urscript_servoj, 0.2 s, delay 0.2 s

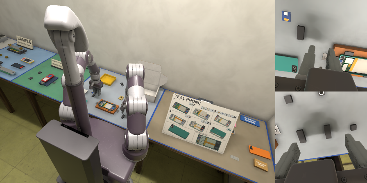R joints -29 33 14 111 0 22 29, 377 -11 66, 0 0 -100, 0 -100 0, 94. L joints 18 32 27 89 1 32 -18, 452 313 66, 0 -1 -100, 1 -100 1, 26. Torso joints 713. Base. Camera -365 -324 1008, 70 25 -67, 40 -91 8
servoj([-0.5096, 0.5826, 0.2448, 1.9326, 0.0027, 0.3780, 0.5062]) # right
rq_move(0) # right
servoj([0.3094, 0.5588, 0.4660, 1.5599, 0.0109, 0.5603, -0.3115]) # left
rq_move(185) # left
set_torso([0.713])
set_base([0.000, 0.000, 0.0000])

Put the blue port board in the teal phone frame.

servoj([-0.5098, 0.5814, 0.2452, 1.9340, 0.0019, 0.3779, 0.5071]) # right
servoj([0.4234, 0.8321, 0.3283, 1.2273, -0.0049, 0.7508, -0.4128]) # left
rq_move(177) # left
set_base([0.000, 0.000, 0.0002])
